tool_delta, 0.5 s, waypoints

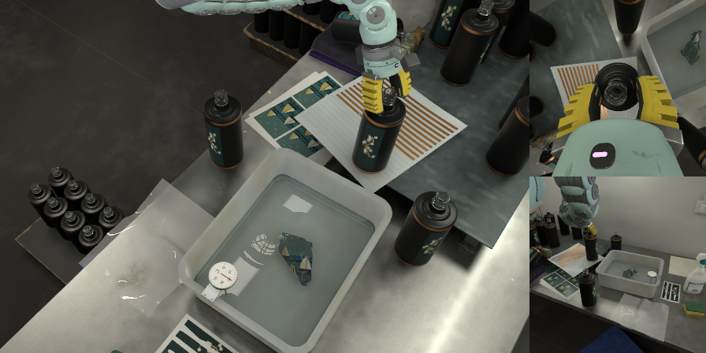R 247 742 678, 26 91 -33, -79 0 -61, 49. Camera 1023, 0 83 55, 100 0 0

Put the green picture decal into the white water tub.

R499500499500500500460
